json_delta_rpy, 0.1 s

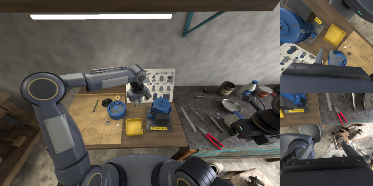R 173 -380 1172, 0 0 -100, 0 -100 0, 104. L 421 -1 1089, 0 0 -100, -52 85 0, 21. Base. Camera 52 -3 1574, 69 -2 -73, -3 -100 0

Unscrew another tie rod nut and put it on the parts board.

{"left": {"position": {"x": -1.4, "y": -21.9, "z": 4.2}, "rotation": {"roll": 0.1, "pitch": 0.0, "yaw": -11.6}}}
